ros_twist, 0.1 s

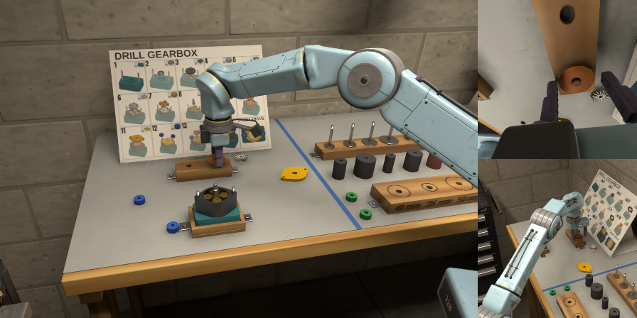R 687 -275 47, 0 0 -100, 39 -92 0, 57. Base. Camera 505 486 506, 15 -85 -50, -98 -18 1

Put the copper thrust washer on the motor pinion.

twist: {linear: {x: 0.007, y: -0.005, z: -0.004}, angular: {x: 0.00, y: 0.00, z: -0.04}}
gripper: {position: 0.057}
cmd_vel: {linear: {x: 0.000, y: 0.000}, angular: {z: 0.00}}
